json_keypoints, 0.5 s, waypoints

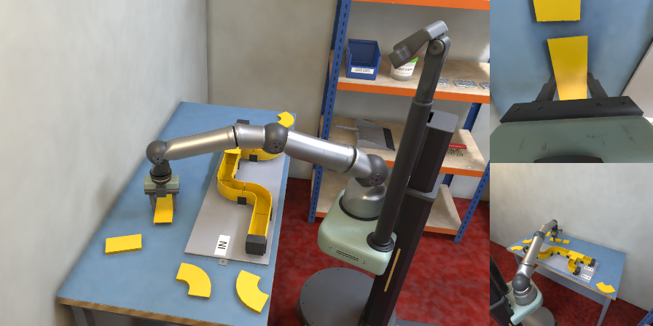R 612 422 19, 0 0 -100, -83 -55 0, 59. Base. Camera -139 1255 980, 39 -72 -58, -87 -49 3
{"arm": {"points": [612.3, 422.0, 139.3, 645.3, 443.4, 19.3, 579.6, 399.9, 19.4]}, "base": [0.0, 0.0, 0.000]}

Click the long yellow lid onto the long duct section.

{"arm": {"points": [553.8, 409.2, 214.0, 584.0, 427.3, 94.2, 525.1, 391.5, 93.7]}, "base": [0.1, 0.0, 0.000]}
